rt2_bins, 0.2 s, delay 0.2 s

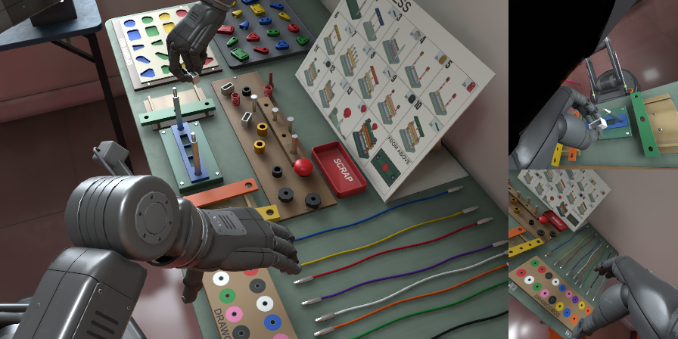R 439 -256 246, 0 0 -100, 97 25 0, 96, tips 15 -12 123, 21 106 124, 4 106 125, -13 107 122, -28 104 102. L 480 242 167, 0 0 -100, 92 40 1, 9, tips 14 -35 124, 24 -59 126, 6 -60 125, -10 -43 56, -22 -42 51. Camera 377 -574 784, 18 64 -74, 96 -28 -1

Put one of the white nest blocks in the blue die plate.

0 128 128 128 128 128 128 0 128 128 128 128 128 128 128 128 128 128 128 128 128 128 128 118 118 116 127 127 102 255 128 128 128 128 128 128 128 128 128 128 128 128 128 128 128
